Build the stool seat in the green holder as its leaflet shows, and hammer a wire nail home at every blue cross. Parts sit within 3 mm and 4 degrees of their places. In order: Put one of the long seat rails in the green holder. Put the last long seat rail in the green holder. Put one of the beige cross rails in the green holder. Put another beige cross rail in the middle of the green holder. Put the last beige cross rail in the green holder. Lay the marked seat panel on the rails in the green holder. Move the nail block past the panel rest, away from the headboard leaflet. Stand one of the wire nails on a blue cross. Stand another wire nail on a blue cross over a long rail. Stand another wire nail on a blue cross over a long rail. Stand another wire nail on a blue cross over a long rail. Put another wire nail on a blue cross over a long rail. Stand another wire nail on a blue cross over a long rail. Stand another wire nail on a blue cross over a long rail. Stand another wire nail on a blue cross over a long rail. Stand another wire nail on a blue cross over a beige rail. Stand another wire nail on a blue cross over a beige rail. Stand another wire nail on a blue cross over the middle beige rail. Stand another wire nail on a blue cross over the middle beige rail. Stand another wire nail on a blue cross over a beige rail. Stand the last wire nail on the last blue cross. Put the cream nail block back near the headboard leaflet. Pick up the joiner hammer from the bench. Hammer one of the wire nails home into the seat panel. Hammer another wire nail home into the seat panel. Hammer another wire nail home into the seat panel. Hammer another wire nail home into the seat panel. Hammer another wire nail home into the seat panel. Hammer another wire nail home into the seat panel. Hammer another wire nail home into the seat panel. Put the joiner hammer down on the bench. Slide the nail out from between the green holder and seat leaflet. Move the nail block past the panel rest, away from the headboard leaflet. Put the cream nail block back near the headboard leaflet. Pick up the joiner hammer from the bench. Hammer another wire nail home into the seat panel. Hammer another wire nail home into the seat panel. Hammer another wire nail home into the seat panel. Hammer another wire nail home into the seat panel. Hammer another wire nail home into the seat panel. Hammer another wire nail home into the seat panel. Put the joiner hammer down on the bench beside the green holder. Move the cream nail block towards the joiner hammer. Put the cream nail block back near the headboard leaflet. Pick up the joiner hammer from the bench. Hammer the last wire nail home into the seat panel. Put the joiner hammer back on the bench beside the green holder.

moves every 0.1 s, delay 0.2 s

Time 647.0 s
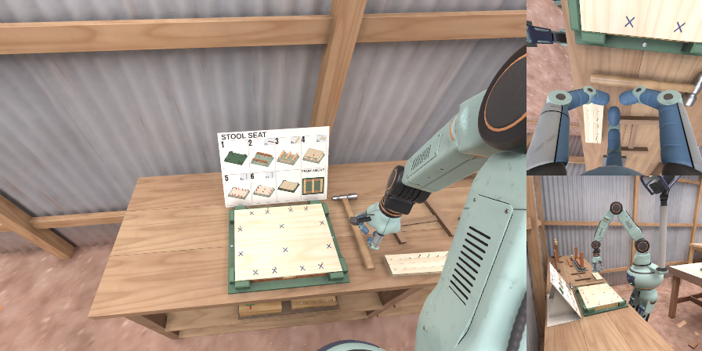C548 R585661336499600500530501595016t500484633i514508633m486508633e567522296 E495548

R561502491500482499500
R558509492500483499500
R550518492500486499500
R530530496500492498500
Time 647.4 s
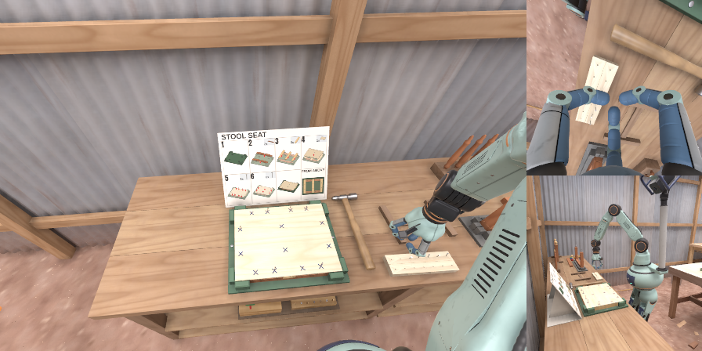C548 R612661332499600500503500600016t500484633i514508633m486508633e581525294 E495548

R511537500500497498500
R501533501
R500524501
R500513500500500500500
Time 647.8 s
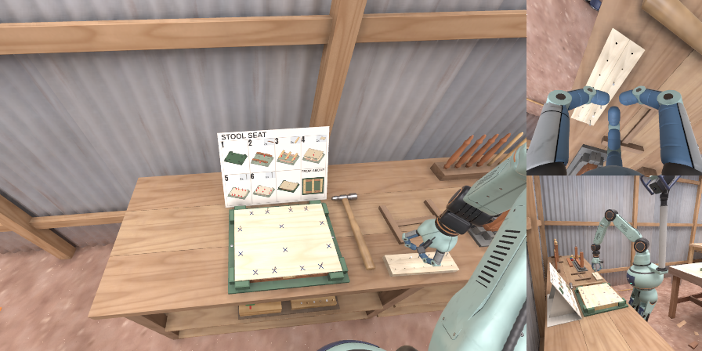C548 R623674330500600500493500600016t500484633i514508633m486508633e593534298 E495548

hold
hold
hold
hold
R500506499
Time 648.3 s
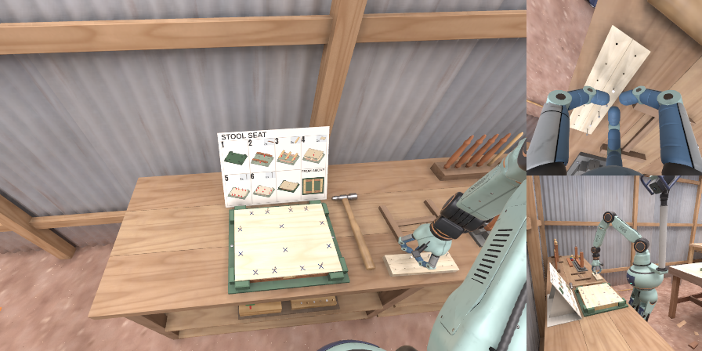C548 R623679330500600500493500600016t500484633i514508633m486508633e595539301 E495548

R499512499
R500514500
R500512500
R500511499
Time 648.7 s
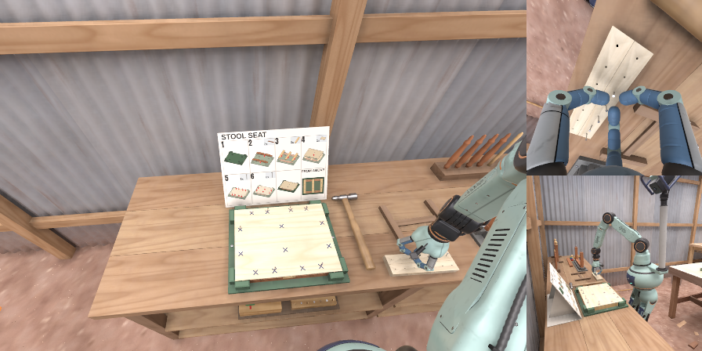C548 R623682330500600500493500600016t500484633i514508633m486508633e596541303 E495548

R500510500
hold
R500502500
R500500500
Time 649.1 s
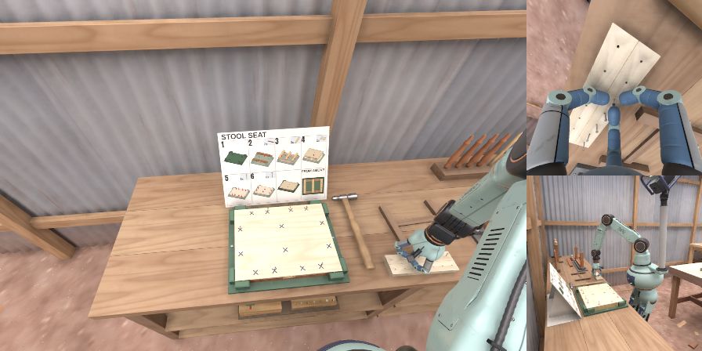C548 R623687330500600500493500600016t500484633i514508633m486508633e598544305 E495548

Rt500505500i496497500m504498500
hold
Rt500505500i496498500m505498500
Rt500505500i495498500m505497500
Rt500505500i495498500m505497500
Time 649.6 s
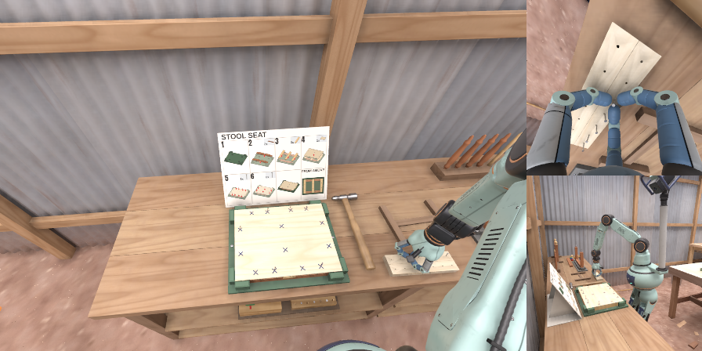C548 R623687330500600500493500600009t500488633i511506633m489506633e598545305 E495548

Rt500505500i496497500m505497500
Rt500504500i496497500m504497500
Rt500501498i498498498m503498497
Rt500502497i496498496m504498496
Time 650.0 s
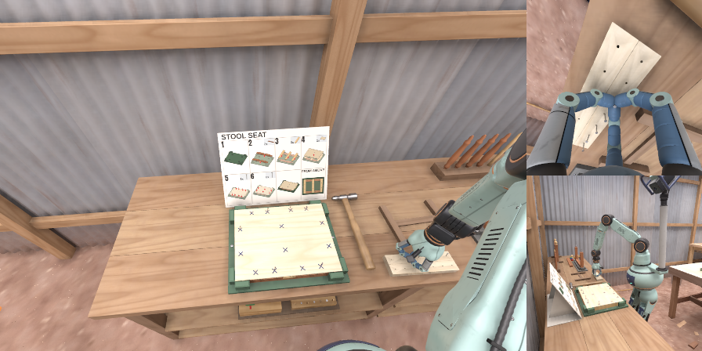C548 R623687330500600500493500600000t500493633i507504633m493504634e598545305 E495548

hold
Rt500504498i495498497m505497497
Rt500504498m505497497
hold
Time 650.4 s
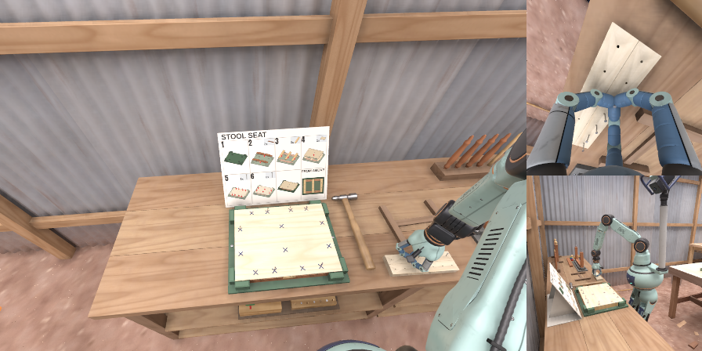C548 R623687330500600500493500600000t500493633i507504633m494504633e598545305 E495548

hold
Rt500504497i494496496m506497495
Rt500509494i488493491m511494490
Rt500513490i483490485m517490484
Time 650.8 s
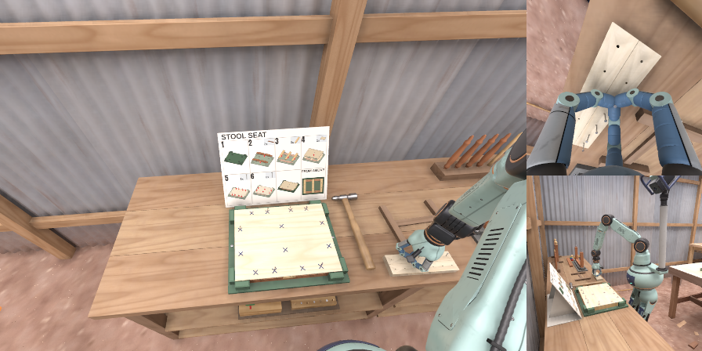C548 R623687330500600500493500600000t500493633i507504633m494503633e598545305 E495548

Rt500514489i482490483m518489482
R500498500i482489483m519489481
R500496500t500514489i481489482m519488481
R500495500m520488480
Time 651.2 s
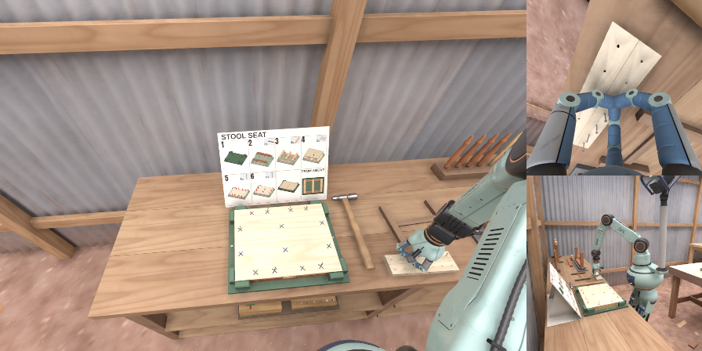C548 R623687330500600500493500600000t500495632i506504632m495504633e598545305 E495548

R500496500t500515488i480489481
Ri480489480m520488479
R500499500t500515487m521487478
Ri479488479
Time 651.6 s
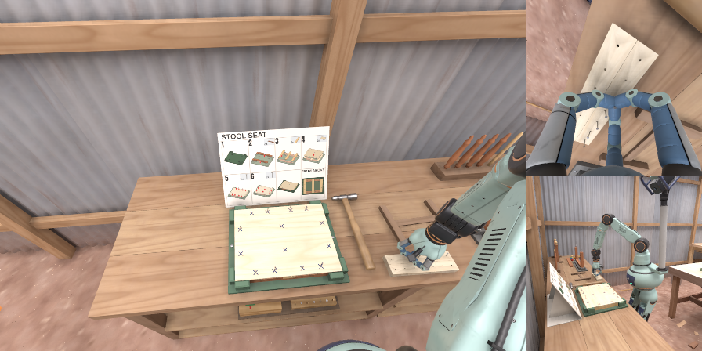C548 R623685330500600500493500600000t500495632i506504632m495504633e597543304 E495548

Rt500516487m521487477
Rt500516486i478488478m522486476
Ri478487477
hold
Rt500517485i477487476m523486474
R500499500t500518485i477487475m523485473
R500493500t500518484i476487474
R500484500m524485472
R500474500
R499466500
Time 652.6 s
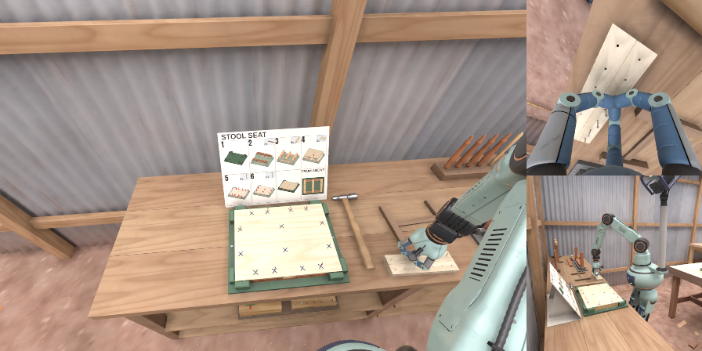C548 R623684330500600500493500600000t500495632i506504632m495504633e597542303 E495548

R494456500500502500500
R486452500500504500500
R465467500499510500500
R445487501499516500500
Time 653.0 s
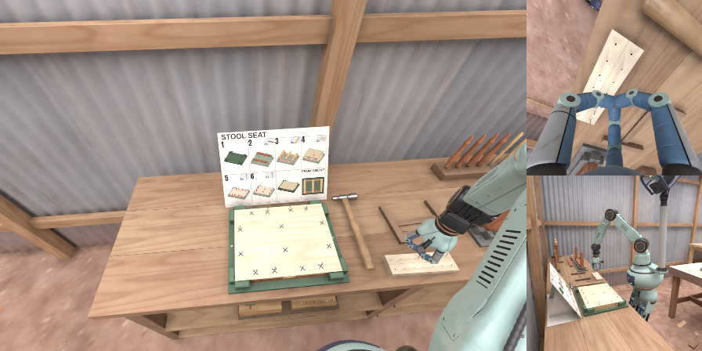C548 R622669330500600501494499600000t500495632i506504632m495504633e591532297 E495548

R436498501499519501500
R435500501500519501500
R435500501500519501500
R434500500500520501500
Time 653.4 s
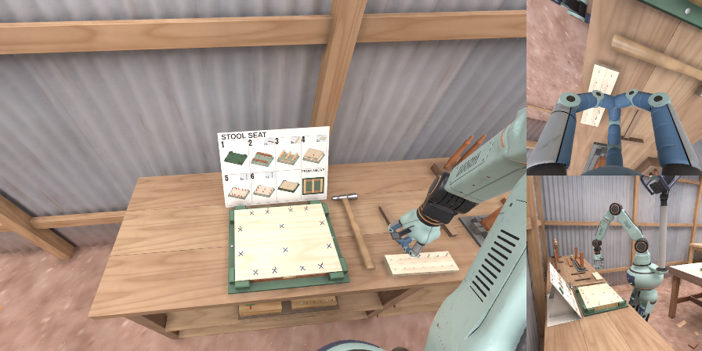C548 R601660330501600500515500599000t500495632i506504632m495504633e577522293 E495548

R434501501500520501500
R434501501500519501500
R434500501500519501500
R433500501500520501500
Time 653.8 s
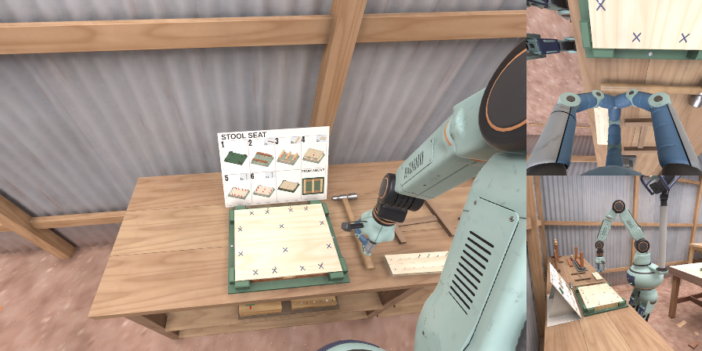C548 R573660330501600500543500590000t500495632i506504632m495504633e562519293 E495548

R434501501500519501500
R434501501500519501500
R434501501500520501500
R434501501500520501500
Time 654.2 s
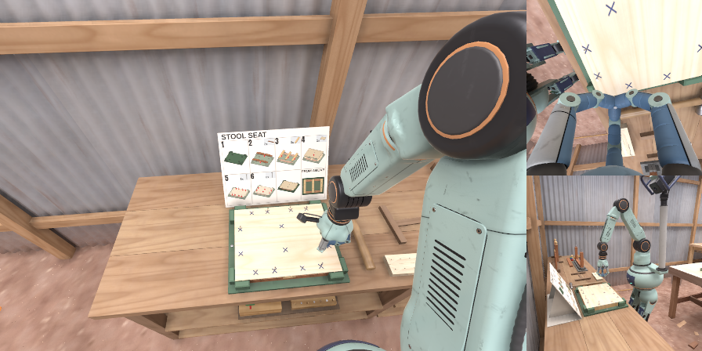C548 R544660330501600500567499574000t500495632i506504632m495504633e547518293 E495548

R434501501500519501500
R434501501501519501500
R433500501501519501500
R434502501500519501500
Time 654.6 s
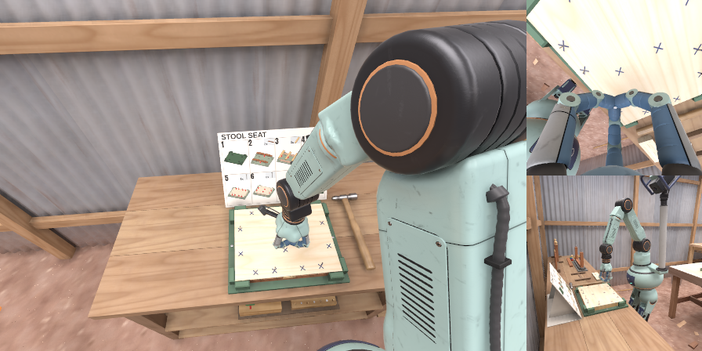C548 R515660330501600499586499551000t500495632i506504632m495504633e533521293 E495548

R441509501500518502500
R451518501500515502500
R470527501500508501500
R490533501
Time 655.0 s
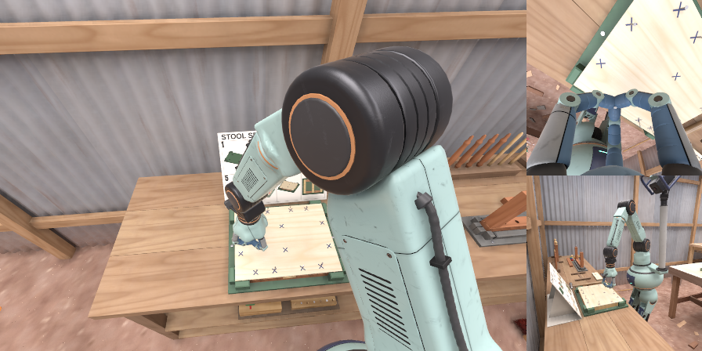C548 R488661330501600500597499526000t500495632i506504632m495504633e519526293 E495548

R499530501
R500523500
R500512500
R500504500
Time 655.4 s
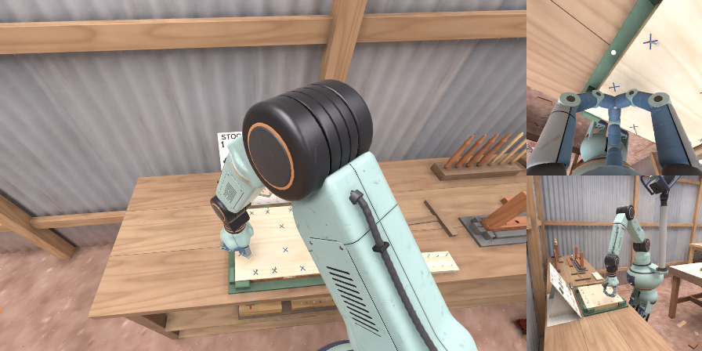C548 R480673330501600500598500519000t500495632i506504632m495504633e510535299 E495548

hold
hold
hold
R500505500
R500509500
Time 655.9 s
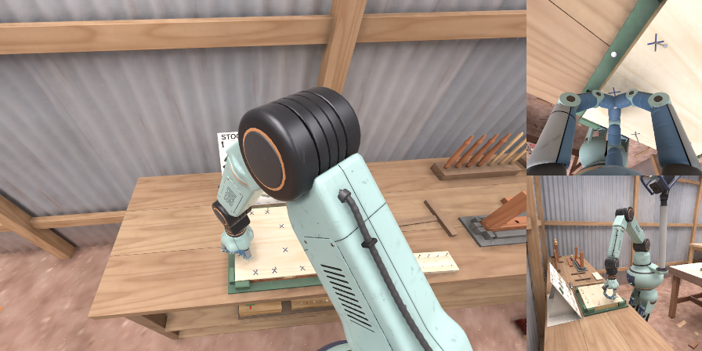C548 R480677330500600500598500519000t500495632i506504632m495504633e509538300 E495548

R500509500
R500507500
R501507500
R501510500
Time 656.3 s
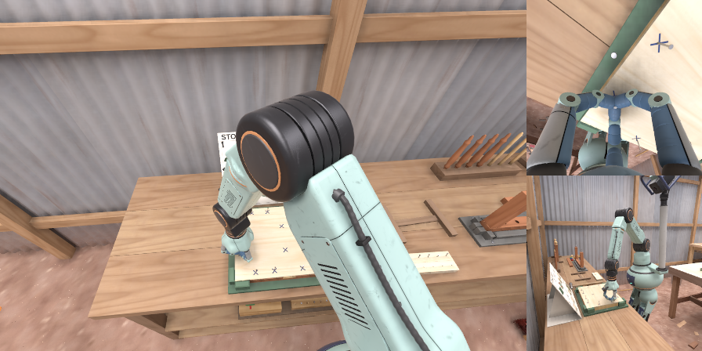C548 R480679330500600500598500519000t500495632i506504632m495504632e508539301 E495548

R500512499
R500513499i476486475m524486474
hold
hold
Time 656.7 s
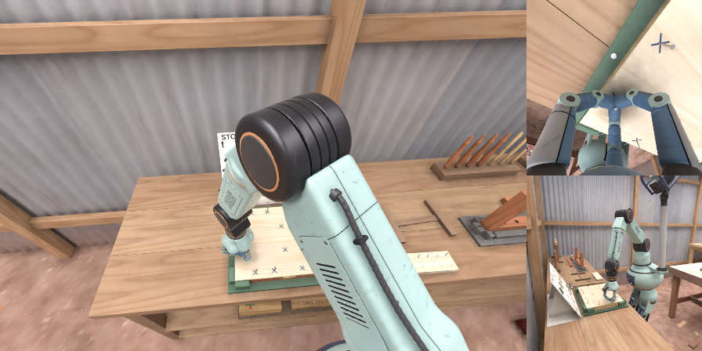C548 R480680330500600500598500519000t500495631i506504631m495504631e508540302 E495548

hold
hold
hold
hold
hold
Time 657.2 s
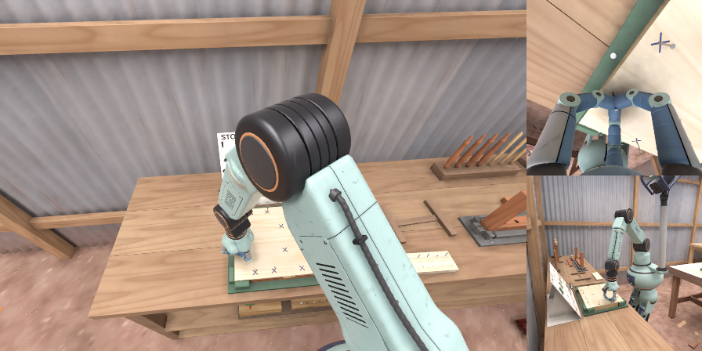C548 R480680330500600500598500519000t500495631i506504631m495504631e507540302 E495548

R500512499500501499500
R500512499501501498500
R500513499501500497500
R500513499501499497500
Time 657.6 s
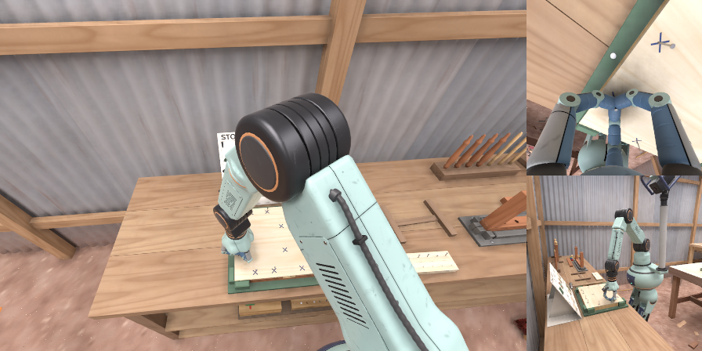C548 R480680331500600501598500518000t500495631i506504631m495504631e507540302 E495548

R500513499501500498500
R500514499501500498500
hold
hold
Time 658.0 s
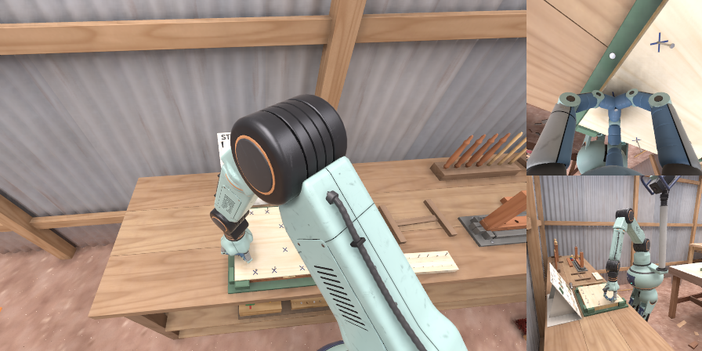C548 R480680331502600503598497518000t500495631i506504631m495504631e506540302 E495548

hold
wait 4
R501514499
hold
hold
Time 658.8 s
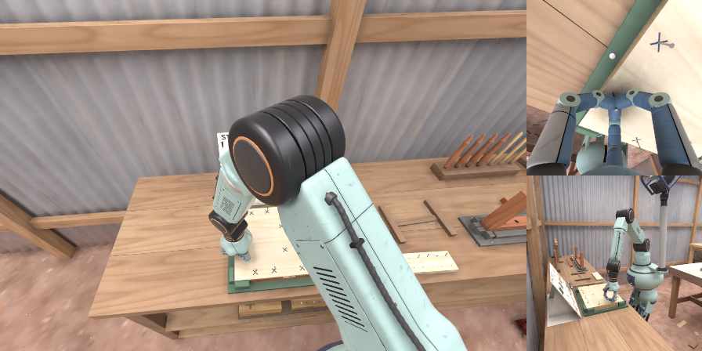C548 R480680330503600504598496518000t500495631i506504631m495504631e506540301 E495548

R501515499
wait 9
R501516499
hold
hold
Rt500517486m523486476
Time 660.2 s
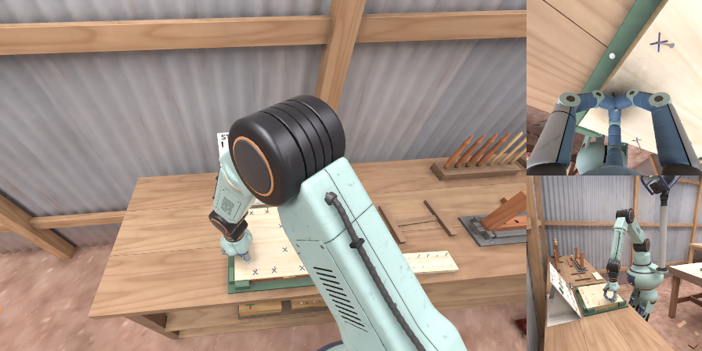C548 R480681331503600504598496518000t500495630i506504631m494504631e506540301 E495548

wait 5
R501515499
hold
R501516499
hold
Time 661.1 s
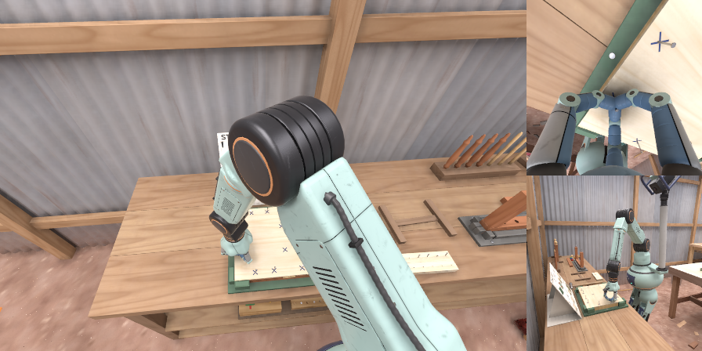C548 R480681330503600504598496518000t500496630i506504631m495504631e505541302 E495548

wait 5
R501516499
R501517499
hold
R501517499
R501518499
hold
R501518499t500517487
hold
hold
hold
hold
R501513499
R501509499
R501505499
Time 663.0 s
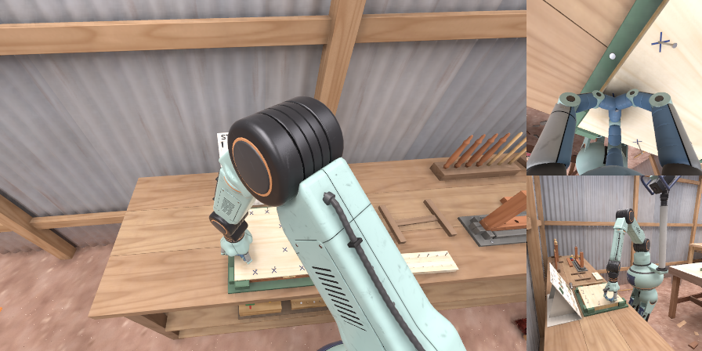C548 R480681331503600505598496518000t500496630i506504630m495504630e505541302 E495548

R500502500
R500502500500500499500t500517486
R500501500t500517485m524486475
hold
